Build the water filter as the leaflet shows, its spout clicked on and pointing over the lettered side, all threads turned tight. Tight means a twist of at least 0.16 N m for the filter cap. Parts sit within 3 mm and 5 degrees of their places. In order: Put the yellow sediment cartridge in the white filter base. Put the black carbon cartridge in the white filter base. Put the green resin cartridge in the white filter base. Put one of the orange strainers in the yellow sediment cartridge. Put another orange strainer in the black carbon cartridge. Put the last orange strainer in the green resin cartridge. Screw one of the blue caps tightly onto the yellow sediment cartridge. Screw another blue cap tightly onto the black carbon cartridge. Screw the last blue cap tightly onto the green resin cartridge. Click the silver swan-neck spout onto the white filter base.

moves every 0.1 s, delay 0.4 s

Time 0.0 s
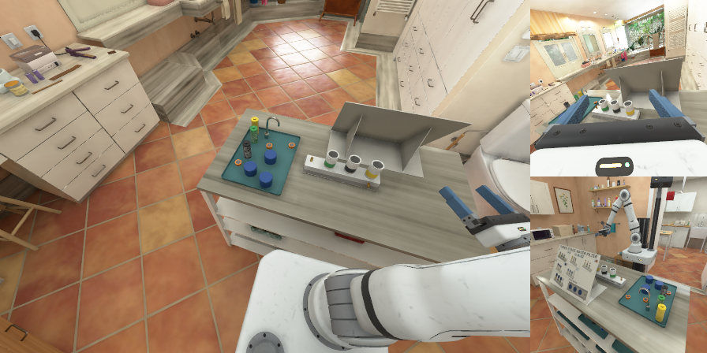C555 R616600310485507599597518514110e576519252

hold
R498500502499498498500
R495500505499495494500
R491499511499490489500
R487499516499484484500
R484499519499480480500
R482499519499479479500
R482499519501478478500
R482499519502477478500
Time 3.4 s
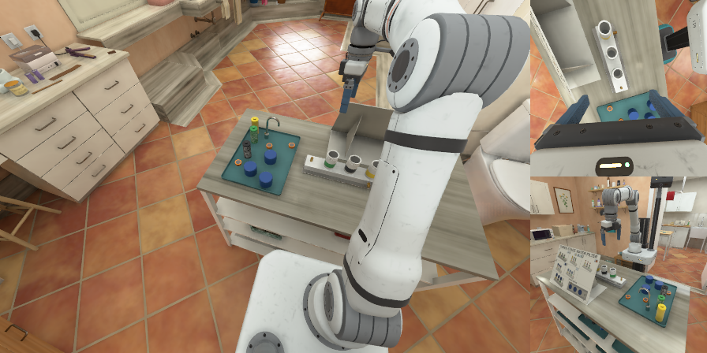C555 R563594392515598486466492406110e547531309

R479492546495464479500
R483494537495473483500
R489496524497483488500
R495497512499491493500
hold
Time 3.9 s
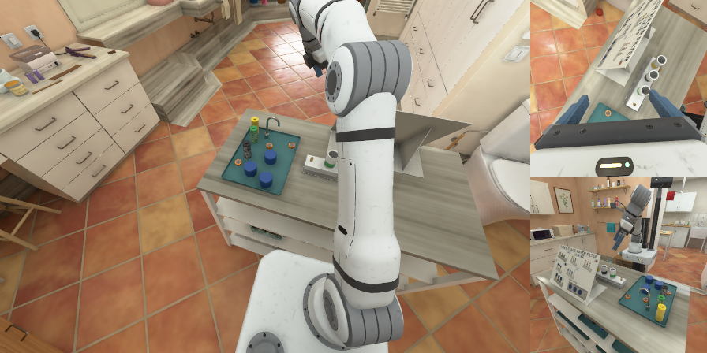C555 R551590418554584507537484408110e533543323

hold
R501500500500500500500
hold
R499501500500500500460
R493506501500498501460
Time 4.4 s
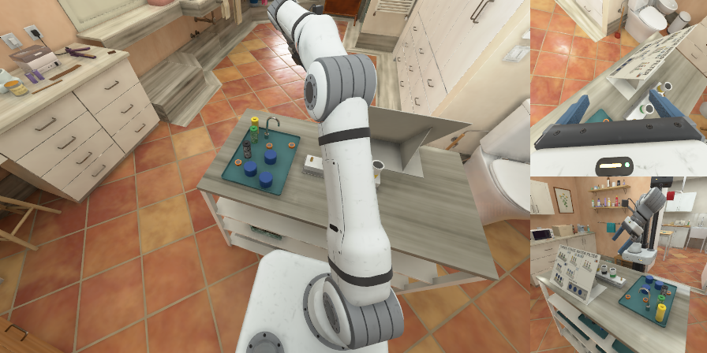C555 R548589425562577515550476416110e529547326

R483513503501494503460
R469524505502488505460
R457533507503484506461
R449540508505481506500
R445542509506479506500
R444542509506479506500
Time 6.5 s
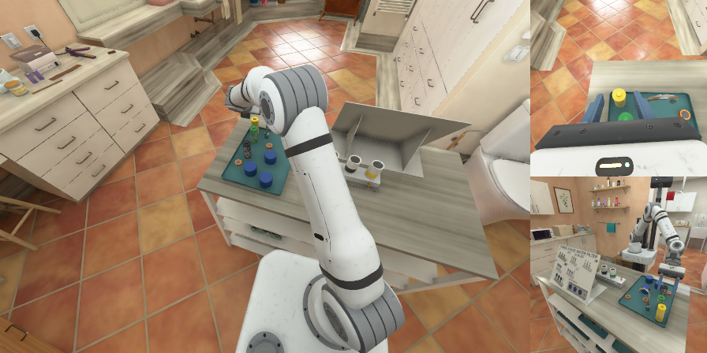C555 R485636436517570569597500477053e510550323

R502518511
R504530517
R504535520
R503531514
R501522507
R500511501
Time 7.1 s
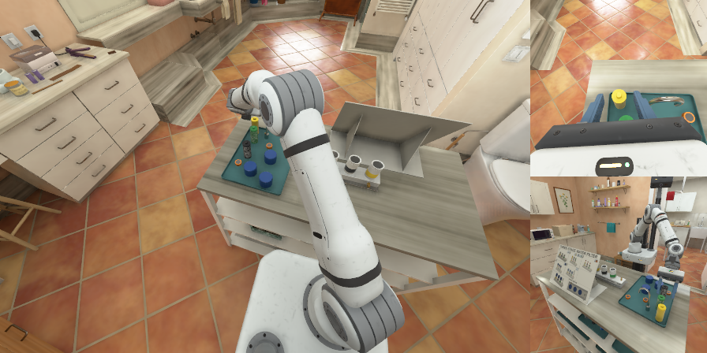C555 R486643440517570569597500477053e509556327

hold
R500500500
R500500500500500500478
hold
R500501500
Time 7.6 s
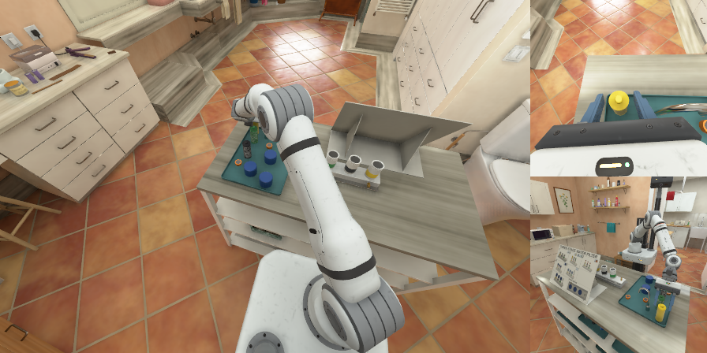C555 R487653444517570569597500477053e508564332

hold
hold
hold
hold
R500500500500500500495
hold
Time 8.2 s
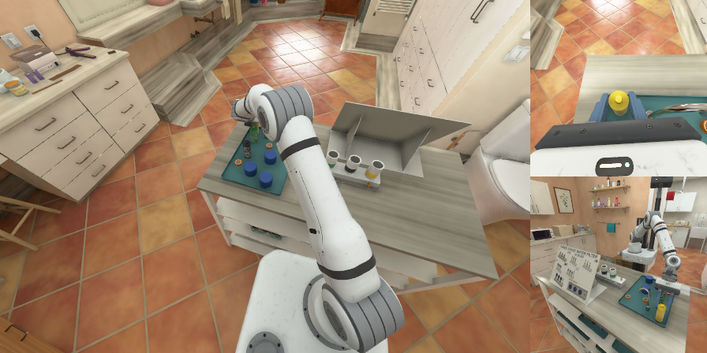C555 R487653444517570569597500477035e508564332

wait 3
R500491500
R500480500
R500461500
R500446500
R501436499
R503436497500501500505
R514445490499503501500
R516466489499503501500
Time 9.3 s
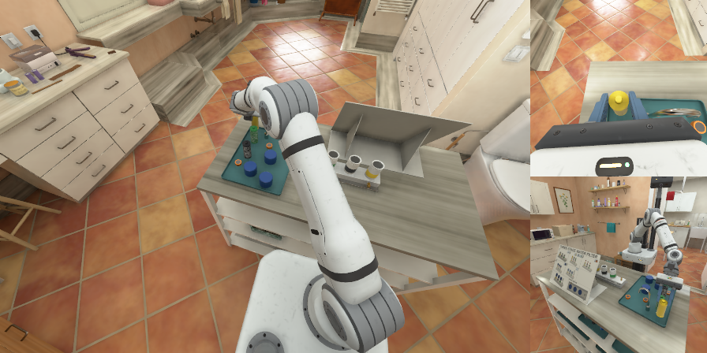C555 R487639444517570569597500477036e510557328

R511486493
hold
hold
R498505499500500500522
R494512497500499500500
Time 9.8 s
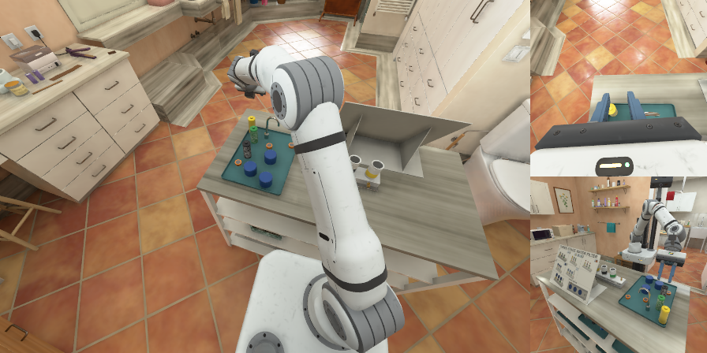C555 R492616441518571568597501474031e514546321

R488525496
R484535495501498499500
R481541494501497499500
R481540494
R486530495500498500500
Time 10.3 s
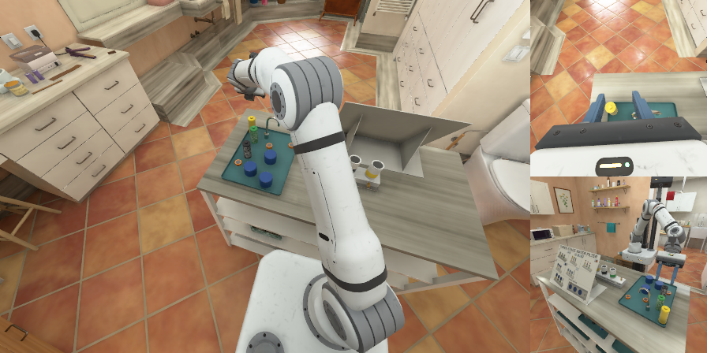C555 R489622440517571568597501475053e513547321

R491518497
R496507498
hold
R500500500
hold
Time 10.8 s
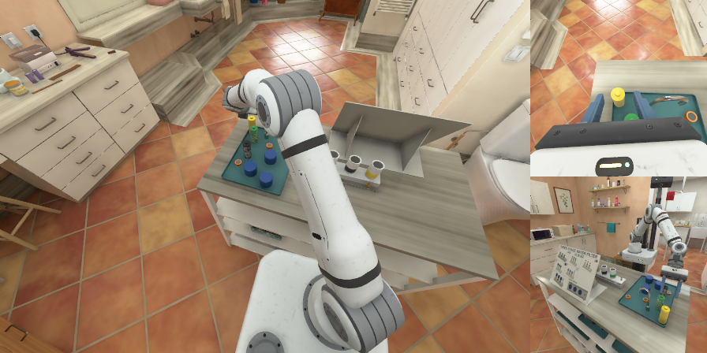C555 R481639438516570569598500478053e508554324

R501501501
R502506505
R503513511
R504521518
R504527520501500500500
R504525515
R502519507
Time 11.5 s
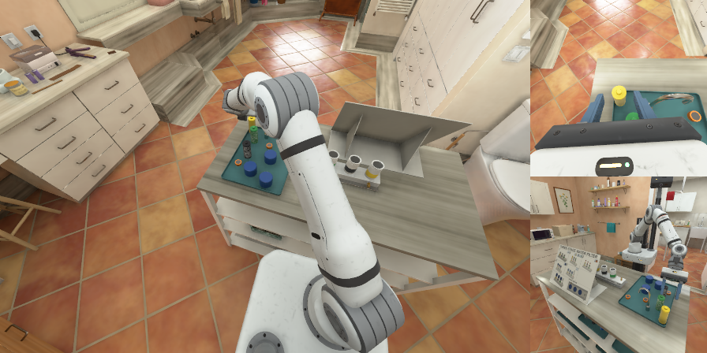C555 R481641439515570569598500478053e507556327

R501509502
R500503500
hold
R500500499500500500478
hold
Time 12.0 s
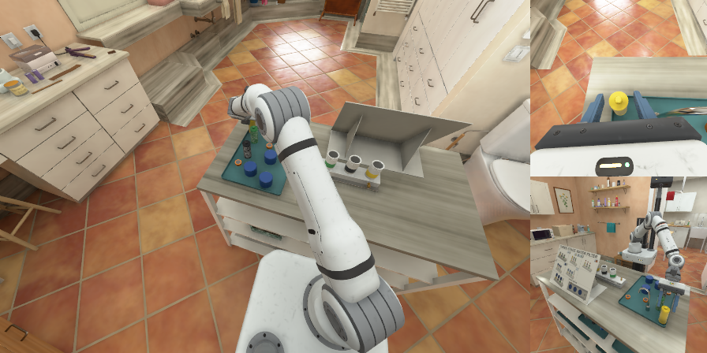C555 R483653446516570570598500478053e507566333

R500500500
hold
hold
hold
hold
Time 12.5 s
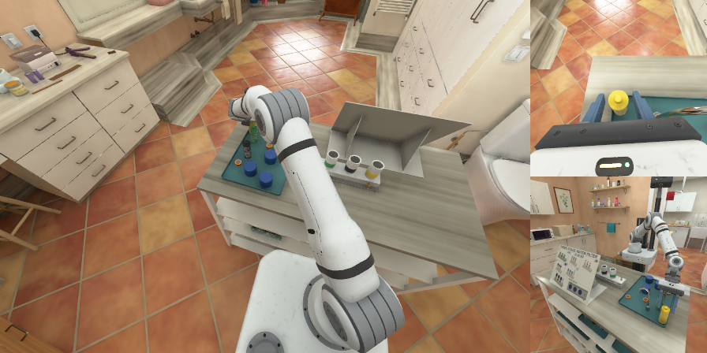C555 R483653446515570570598500478041e507566333

R500500500500500500495
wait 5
R500492500
R501483500
R508472499499501500500
R519468498499503500500
R537473496499505501500
R553482494499507501500
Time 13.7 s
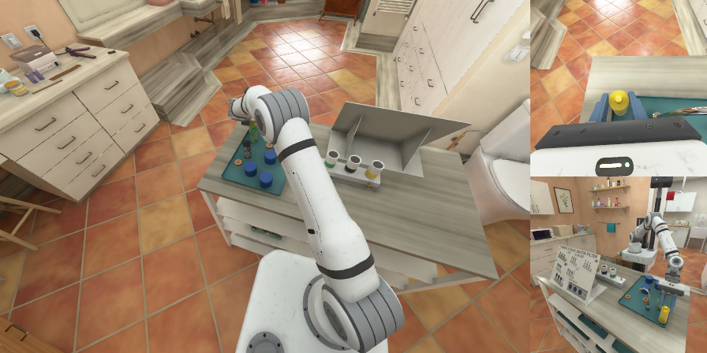C555 R483651446516570570598500478035e507564332

R562487493498508501500
R563488491498509500500
R562488488498509500500
R562487485499509500500
R561486481499510500500
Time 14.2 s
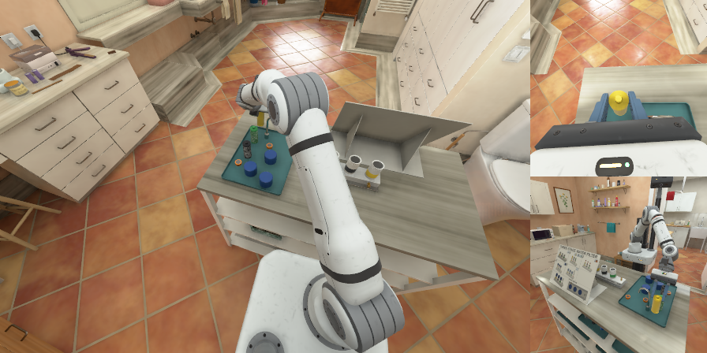C555 R501639444520571567596501471035e517553328

R559486476499510500500
R556486471499510500500
R553486466499510500500
R549487460499510500500
R544487455500510499500
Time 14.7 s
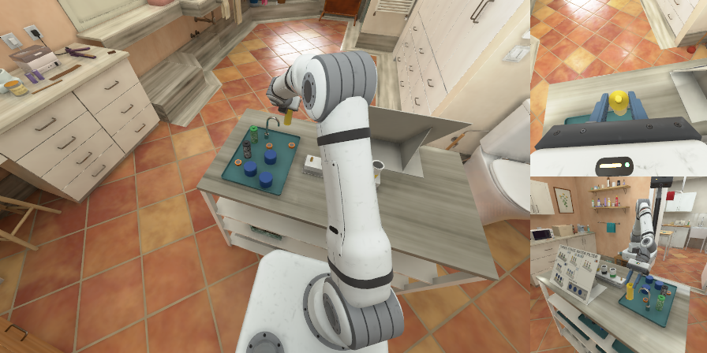C555 R533633436530573562589501455035e531542321

R538487449500510499500
R532487445500509499500
R529487444500509499500
R528488443500509499500
R531491444500510499500
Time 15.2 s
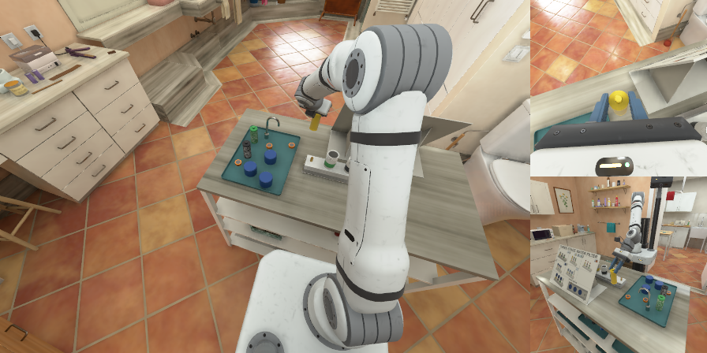C555 R559626415540573555580501441035e540529306

R534495446501510499500
R537501452501510498500
R536505459501510498500
R529507472501508498500
R519506483500505499500
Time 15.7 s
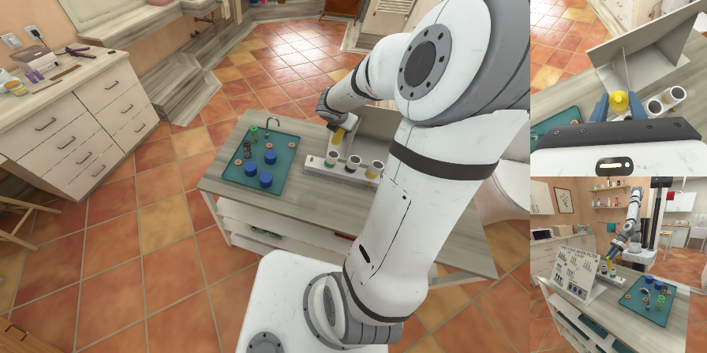C555 R575621386550572549570500428035e544519285

R509503493
R503501498500501500500
hold
hold
R507500499
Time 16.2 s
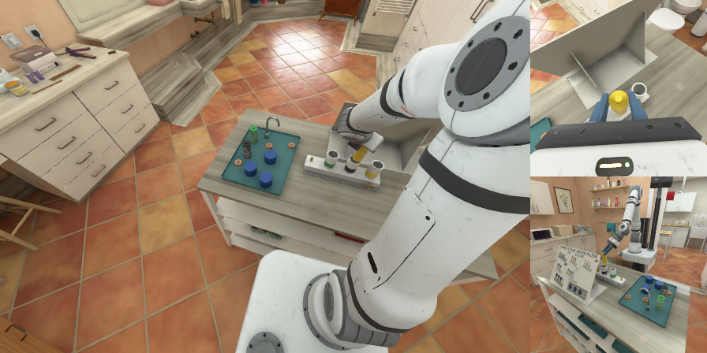C555 R589623370557570543560500420035e547517280

R517500498
R530501497
R538502496
R538504495
R531506496
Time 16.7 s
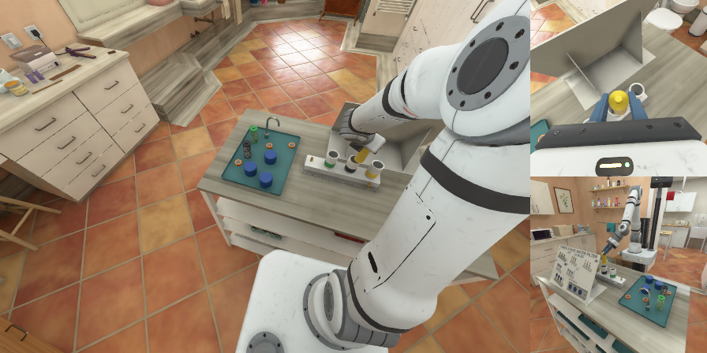C555 R591623369557570542559500420035e548517280

R518510498
R507514499
R501522499
R499528500
R500533500
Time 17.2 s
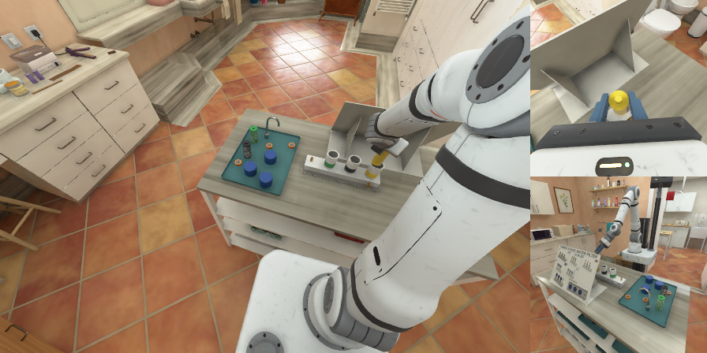C555 R608626368557570542559500420035e554519283

R500533500
R499526500
R499517500
R499508499
R500502499
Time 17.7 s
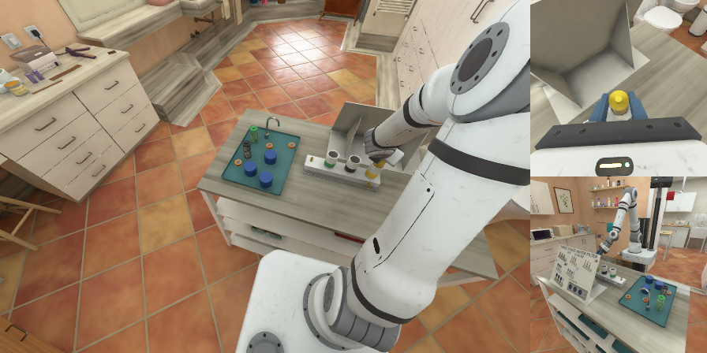C555 R609639367557570542559500420035e558524294

hold
hold
R500502500500500500513
hold
hold
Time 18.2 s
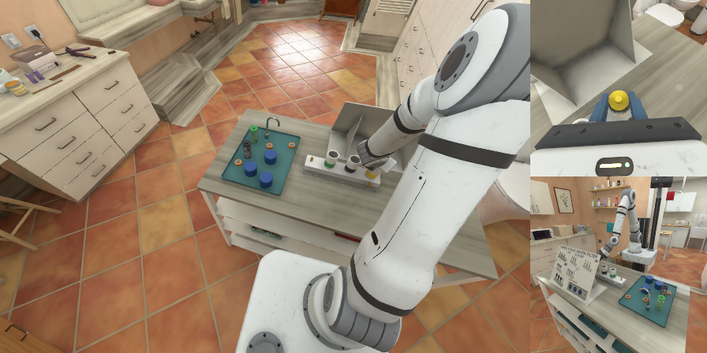C555 R609645368558570543559500420035e559526298

R501500500
hold
hold
R498496499
R496489497
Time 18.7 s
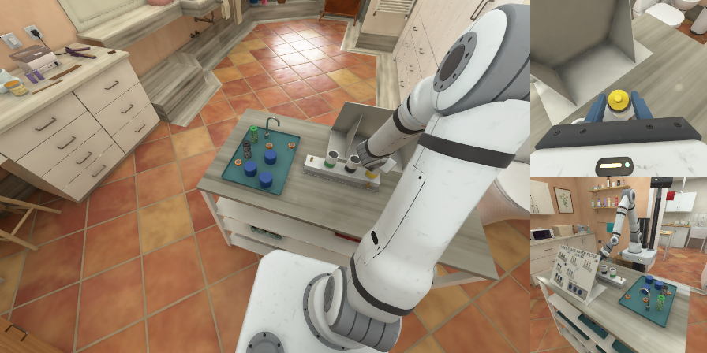C555 R609646367558570543559500420048e559526298

R487485497500499501505
R474486499499497501500
R460490505498494501500
R447495511497491501500
R440499514497489502500
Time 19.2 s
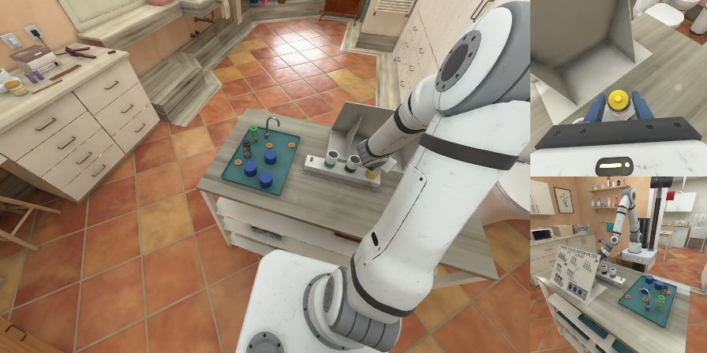C555 R608643367558570543559500420048e557524294

R437501515497488502500
R436501515497488502500
R436501515498489502500
R436500515499488502500
R436500515499488502500
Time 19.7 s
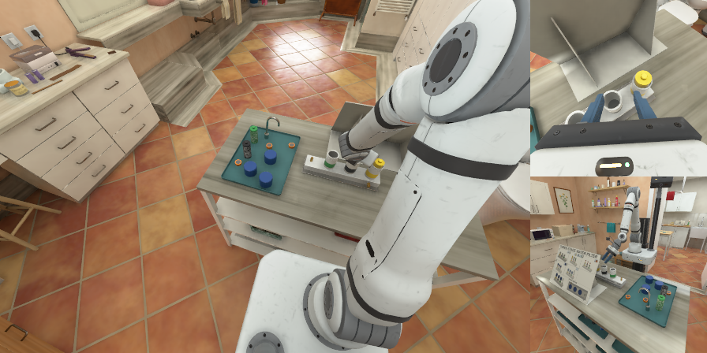C555 R583639371549573548570499429053e547521291

R436500515499488502500
R436501516499488501500
R436501515499488501500
R436500515500488501500
R436500515501488501500
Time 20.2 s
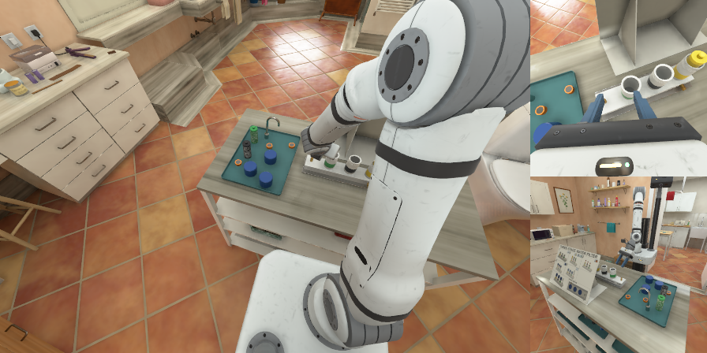C555 R550640379537576554584499445053e535522293

R436500515501488501500
R436500515501487501500
R436500515501487501500
R438500514502488500500
R441500514502489500500
